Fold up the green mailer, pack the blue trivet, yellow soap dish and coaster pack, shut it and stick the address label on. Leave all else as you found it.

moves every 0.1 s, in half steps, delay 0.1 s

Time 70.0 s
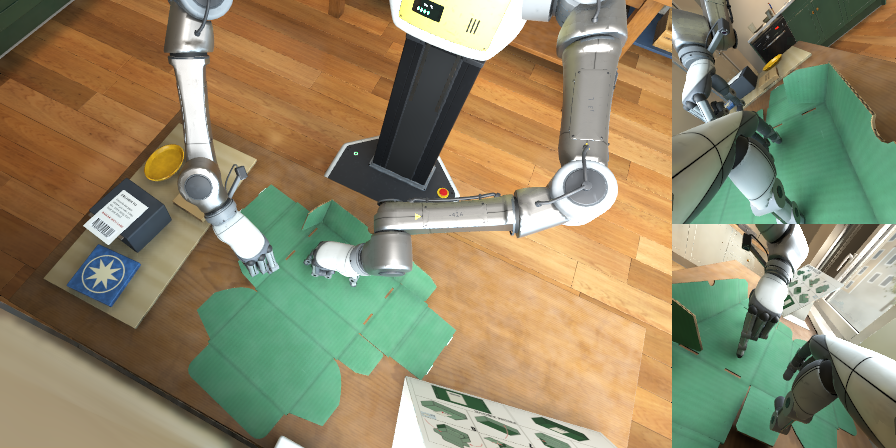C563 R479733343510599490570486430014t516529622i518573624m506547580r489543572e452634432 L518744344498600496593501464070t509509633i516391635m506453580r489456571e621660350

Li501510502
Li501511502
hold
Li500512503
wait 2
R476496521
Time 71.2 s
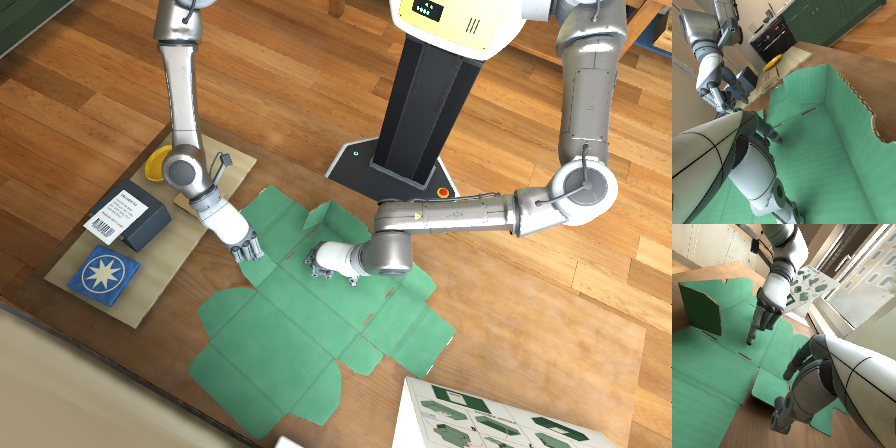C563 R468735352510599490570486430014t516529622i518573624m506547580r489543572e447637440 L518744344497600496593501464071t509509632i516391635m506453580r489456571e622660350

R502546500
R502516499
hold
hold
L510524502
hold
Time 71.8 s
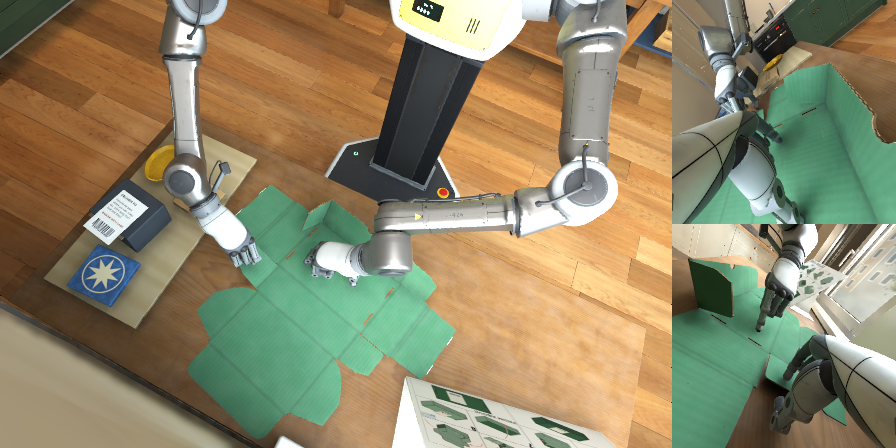C563 R468743352510599490570486430014t516529622i518573624m506547580r489543572e448642439 L518744344498600496593501464071t509509632i517391635m506453580r489456571e621660350

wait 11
Li500512503
hold
hold
Li500511502
hold
Li500510502
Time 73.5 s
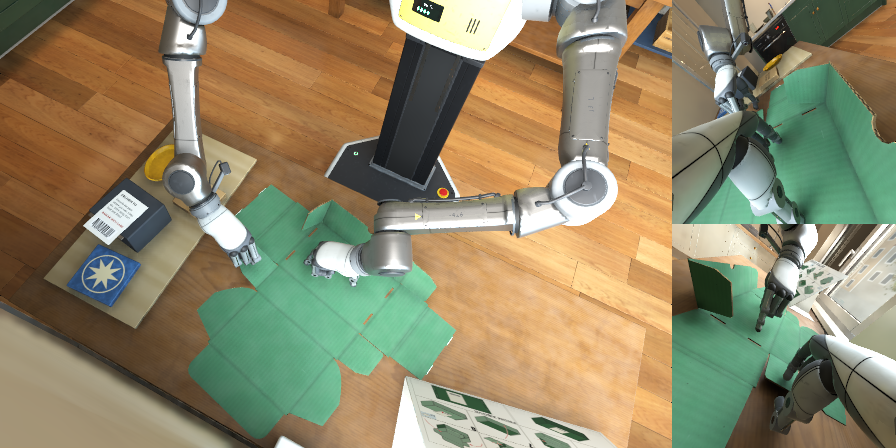C563 R468743352510599490570486430014t516529622i518573624m506547580r489543572e448642439 L518744344498600496593501464070t509509632i516391635m506453580r489456571e621660350

hold
hold
Li500511502
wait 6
R505514495 Li501512503
R508526492
R508520494500498500500
R507506496 Li501511502
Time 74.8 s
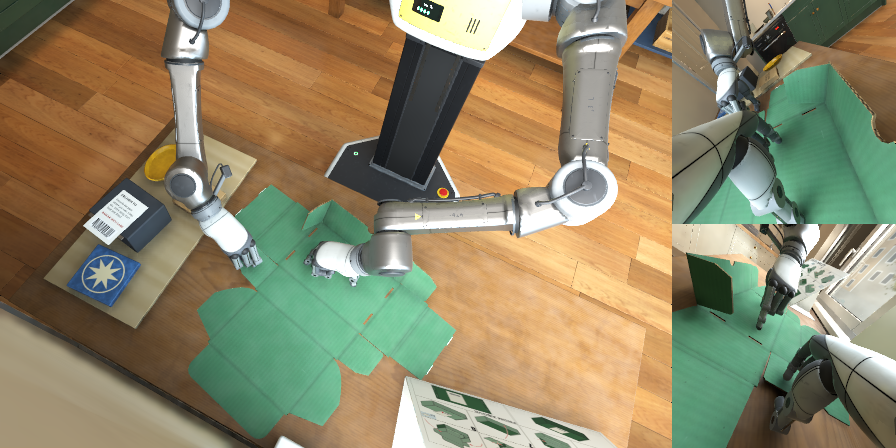C563 R469746351510599490570486430014t516529622i518573623m506547580r489543572e450645438 L518744344498600496593501464070t509509632i516391635m506453580r489456571e621660350

R517502488 L507524504
R530502476i499500500 L507524506502502499500
R525502481 L505524505
R513502491t500501501 L505524505500502498500
R507502496t501505500 L502524507500502498500
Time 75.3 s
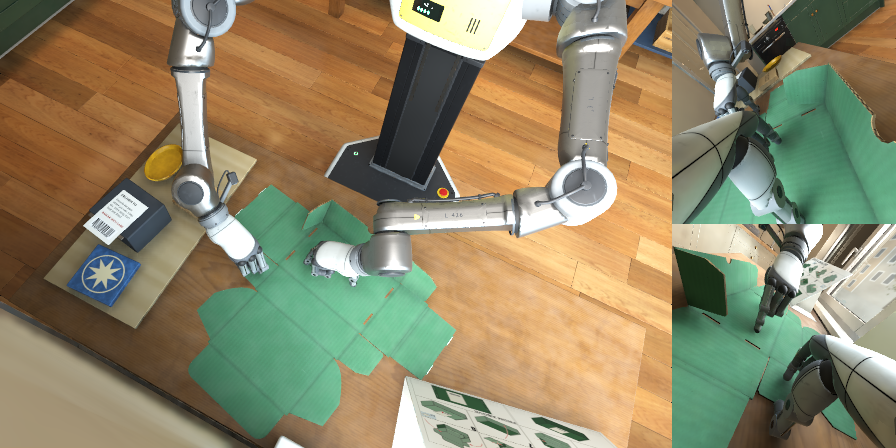C563 R473746348510599490570486430020t515524622i517573624m506547580r489543572e452645435 L518744344497600497593501463071t509510632i515392635m506453580r489456571e621661351

R505498497t501507500
R505496497t501508500 Li503510502
R505492495t502510499 L505524505501502496500
R507488496t502511499 Li504509502
R507486496t502512498
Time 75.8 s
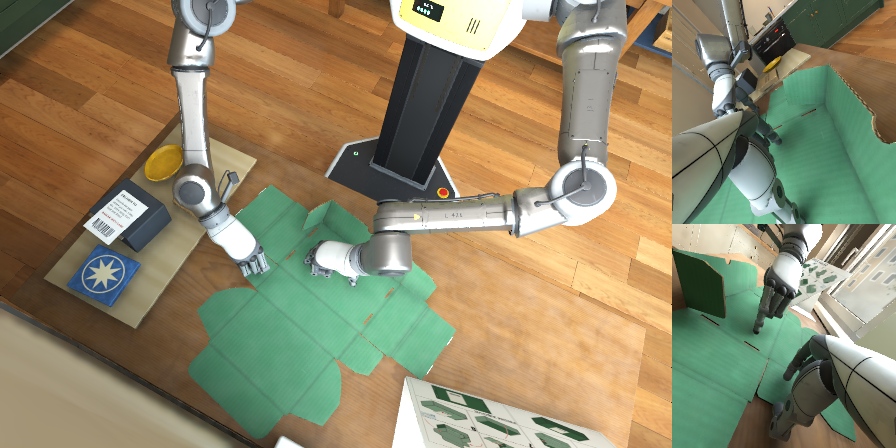C563 R473745348510599490570486430021t515522623i517573624m506547580r489543572e451644435 L518744344496600497593502463071t509511632i515394635m506453580r489456571e621661351

R508486494t502513498
R510484492t503514497 Li505509502
R512484493t503515497
R513484491t503516496
R515484489t503517496 L507524506501502496500
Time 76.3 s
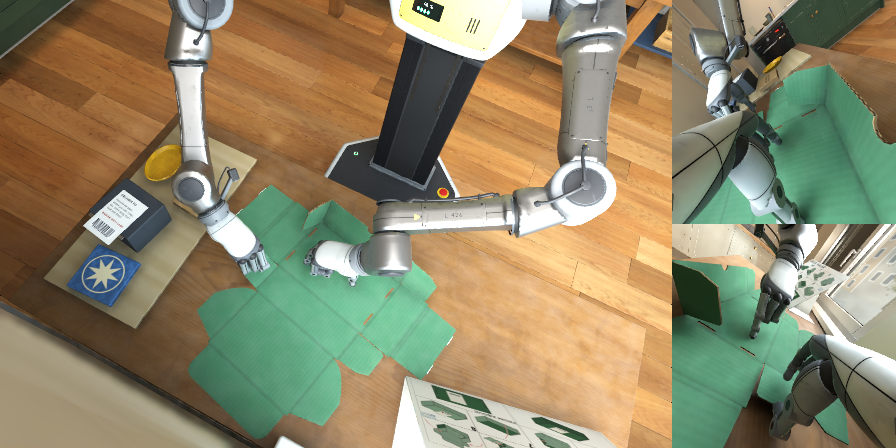C563 R473741347509599490570486430020t515523623i517573624m506547580r489543572e451641435 L517744344496600497593502463071t509511632i515394635m506453580r489456571e621661351

R515482489t503518496 L509524504i505508502
R517482488t503518496e510484486 L509524504501500496500
R520484486t503518496 L510524502
R522486485 L510524502i505508502
R524490485 L510524502501500496500
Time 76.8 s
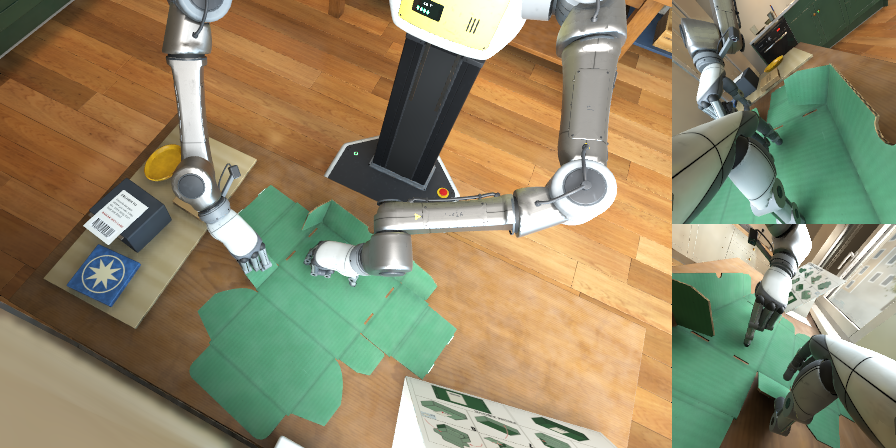C563 R475735345509599490570486430014t516529621i517573624m506547580r489543572e451635433 L518744344496600497593502464070t509510632i516394636m506453580r489456571e621661351

R527492484t502513498 L510524500
R527496484t502511500 L512524501
R517500490t500504501
Rt500498502 L512524503500502498500
Rt499495502
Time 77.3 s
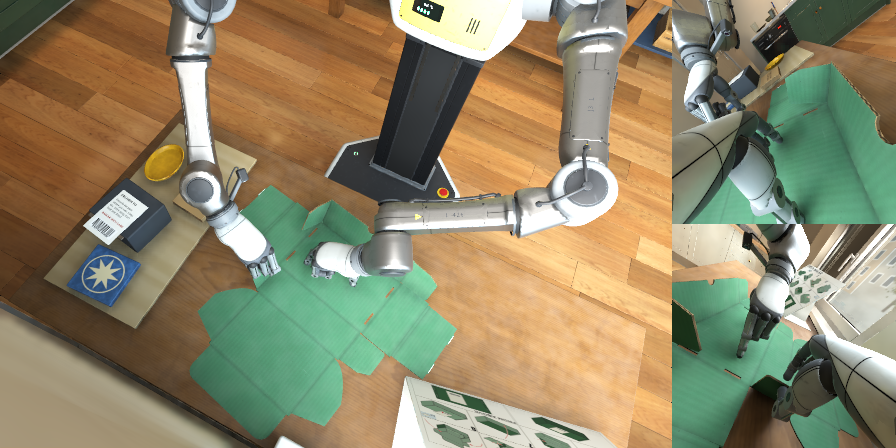C563 R480733342510599490571486431002t518542620i517573624m506547580r489543572e453634431 L518744343497600497594501466069t509508633i518392635m506453580r489456571e622660350

Rt499493502 Li502511503
Rt499493502
Rt499493501 Li501511503
Rt499494501 Li501510502
Rt499495500
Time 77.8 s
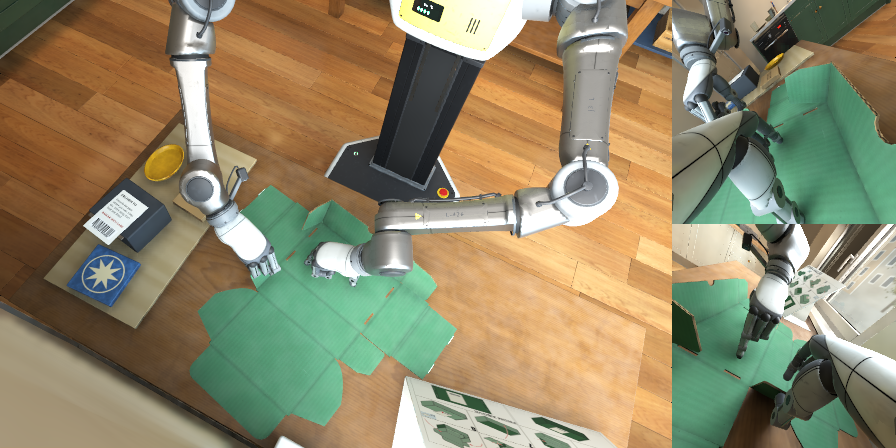C563 R480733342510599490571486431011t517532622i517573624m506547580r489543572e453634431 L518744343497600496594501466069t509508633i518392636m506453580r489456571e622660350

Li500508502
Li500506501
Li500504501
Li500503501
Li501502500
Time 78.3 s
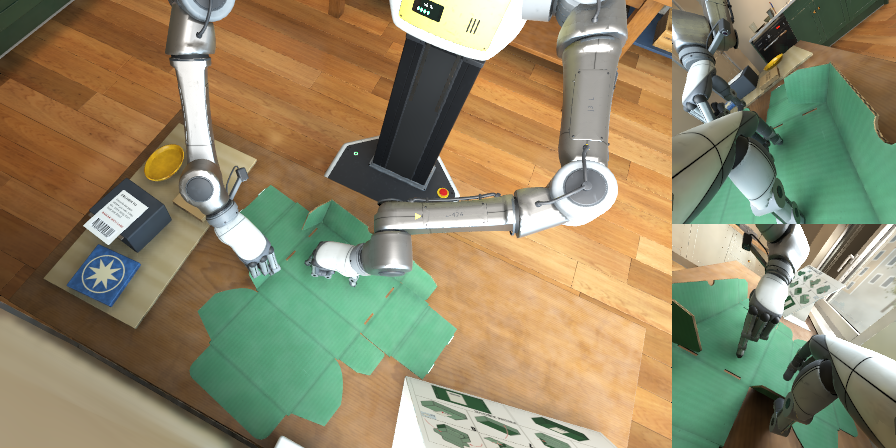C563 R480733342510599490571486431016t516527623i517573624m506547580r489543572e453634431 L518744344497600496594501465069t509509633i517394636m506453580r489456571e622660350

Rt500501499 Li501501500
Li500501500
Rt500502499
Li500501500
hold
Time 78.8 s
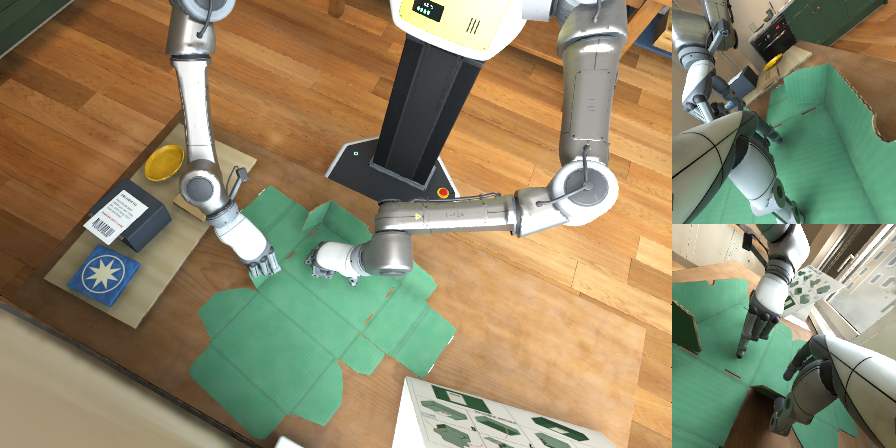C563 R480733342510599490571486431016t516528622i517573624m506547580r489543572e453634431 L518744343498600496593501465069t509507633i517391635m506453580r489456571e622660350

Rt500502500
Li500503501
Li500504501
Li500505501
Li500505501
Li500506502
Li500507502
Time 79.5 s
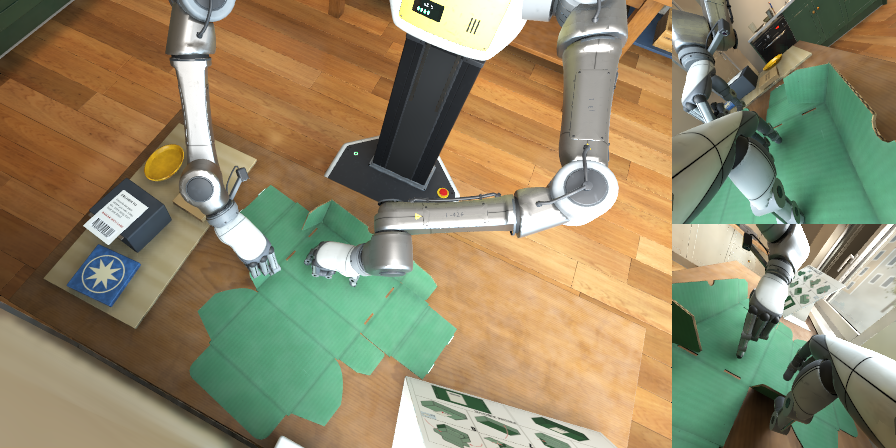C563 R480733342510599490571486431014t516529622i517573624m506547580r489543572e453634431 L518744344498600496593501464069t509507633i517391635m506453580r489456571e622660350

Li500508502
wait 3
Li500508502
hold
hold
R508492494t500500501
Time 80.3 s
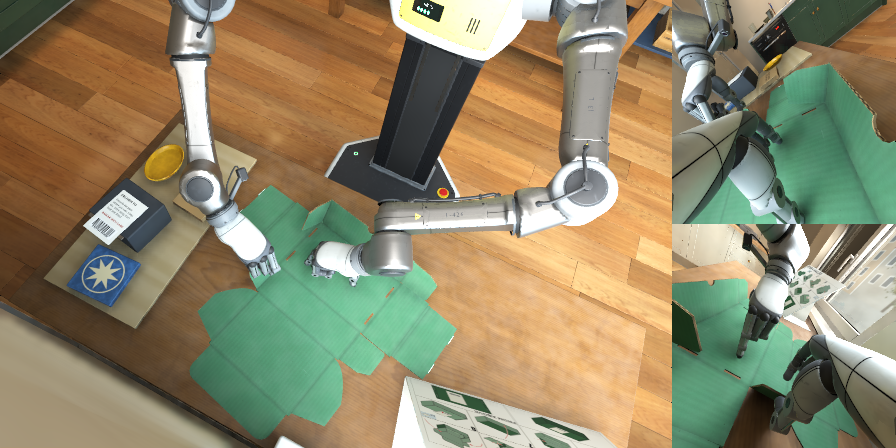C563 R480733342510599490571486431014t516529622i517573624m506547580r489543572e453634431 L518744344498600496593501464069t509508633i516393636m506453580r489456571e622660350

R515484487 Li501507501
R525482481
R528484476t500500499 Li501506501
R534494471499500498500t500501499
R539506468495500495500 Li500508502
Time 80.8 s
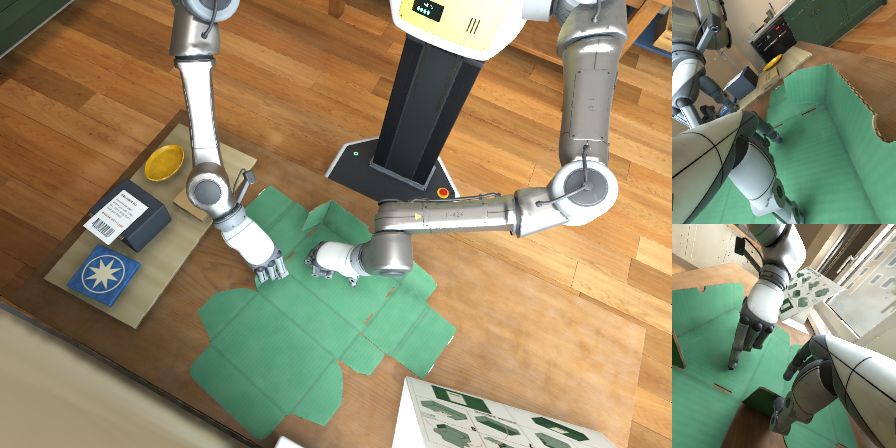C563 R486730337511599490571485431016t516528623i517573624m506547580r489543572e456633427 L518744344497600496593501464069t509508633i517392635m506453580r489456571e622660350

R538520470
R533530473 Li500509502
R528536476 Li501510502
R526536477
R523536481
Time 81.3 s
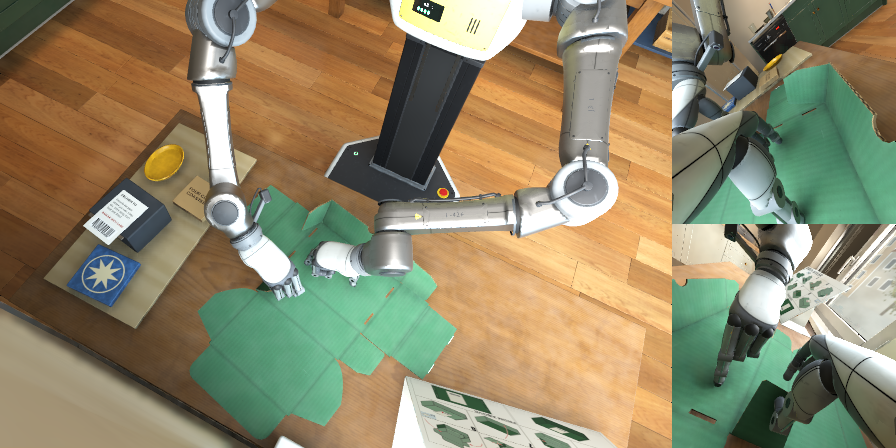C563 R493736331513599489570483431015t516529622i517573624m506547580r489543572e462640423 L518744344497600496593501464069t509508633i516392635m506453580r489456571e622660350

R522536485
R514526491
R505510495
hold
hold
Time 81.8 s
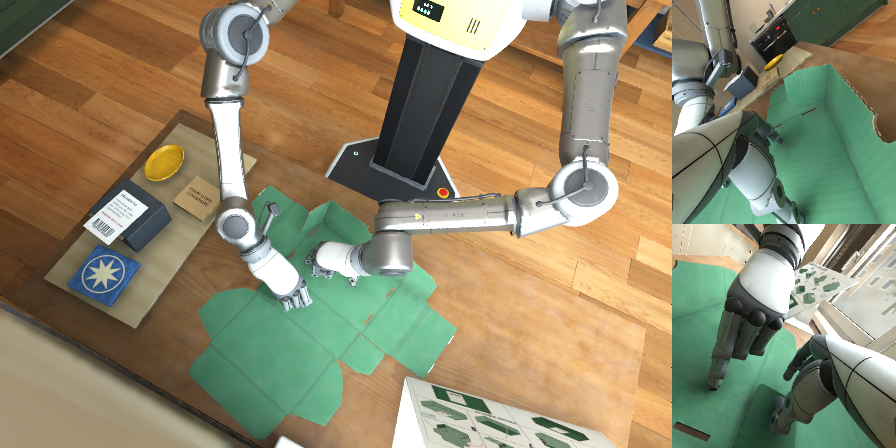C563 R497742328512599488570483431015t516529622i517573624m506547580r489543572e467647420 L518744344497600496594501465069t509508633i517392635m506453580r489456571e622660351

hold
Li500510502
hold
R500498502
R487480513
R469456527 L510522502
R451450540 L510490502
R444458544t500499500i500501500 L508446502
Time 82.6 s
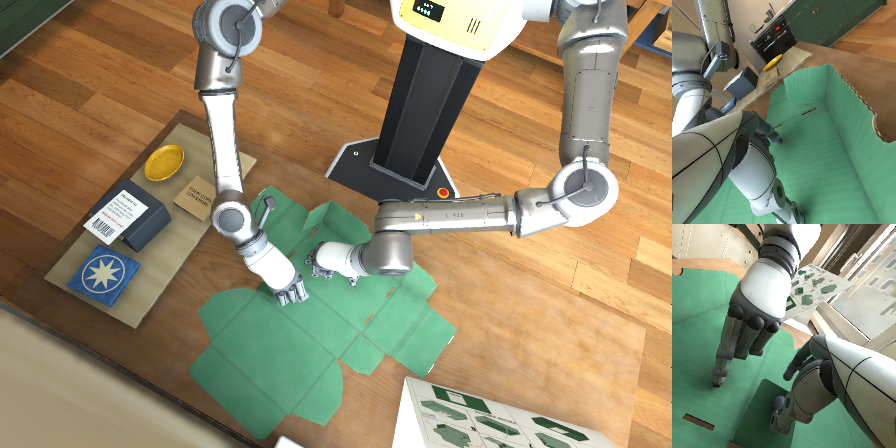C563 R492736331512599488570483431014t516529622i517573624m506547580r489543572e459640425 L519744344498600497593501464068t509507633i516392635m506453580r489456571e622660350

R461462536t500497500i500502500 L502404500t500501500e515442481
R485454519t500498500i500501500 L503388503t500499501i500496499e513432480
R501452506t499496500i499503500 L511400507500496500500t500502501i500489498e520442486
R504454501t500499500i500501500 L521418505501490502500t500499500i500491498e529458491
R504458501t499496500i499504500 L540450505501482504500t500501500i500493499
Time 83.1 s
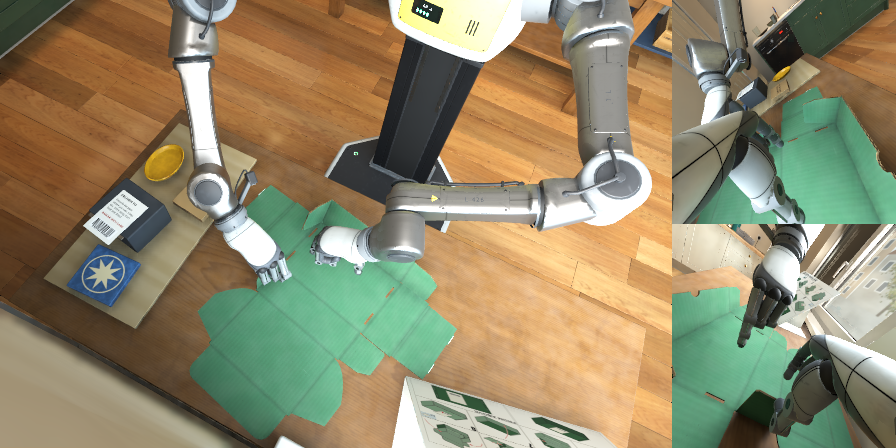C563 R486727337512598488570483431018t516527622i517575624m506547580r489543572e454632430 L520723344498600496594501466065t509506634i516397637m506453580r489456571e627647346

R503458503t500499500i500501500 L556482507500474508500i500499500
R509464506500500502500t499496500i499504500 L568502510500468510500t500499500
R517472508t500499500i500501500 L573508511500464510500t500499500i500502500
R524484510501502504500t499496500i499504500 L575510514499464512500t500498500i500502500
R530492511501502506500t500499500i500501500 L573510513497464512500t500496501i500504501m500500498r500500498
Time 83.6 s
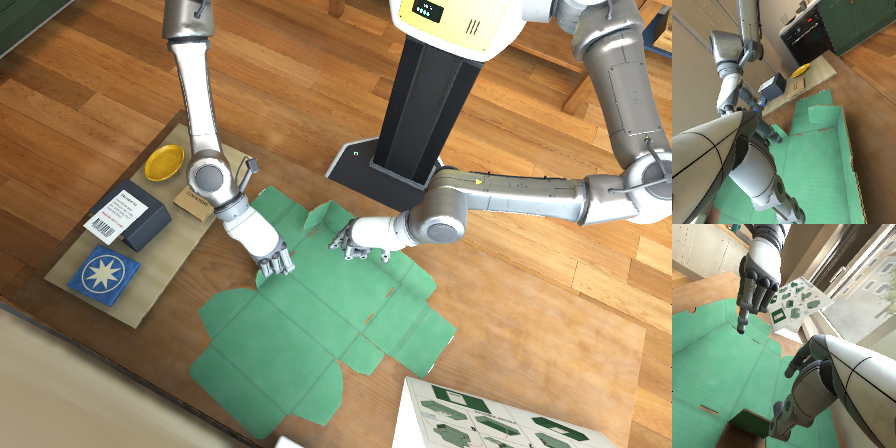C563 R488717338511599488570483431024t515523622i517579624m506547580r489543572e453622431 L536717345491599494599509493066t509506634i517393636m506453580r489456571e654653350

R534496512500500508500t499496500i499503500 L571510511498464510500t500498500i499501500m501500500r500500501
R534498514498500508500t500498501i500500499 L571510511498464510500i500502500m501500500r500500501
R536500515498500508500t499496502i500504502 L573510511497464512500t500498500i500503500m500500498r500500499
R535500517501502506500i500501500 L573512511497464512500t500500499i500500499m499500500r499500500
R536498515501502506500t499497502i500504503 L571512513498464510500t501497500i500503500r500500501
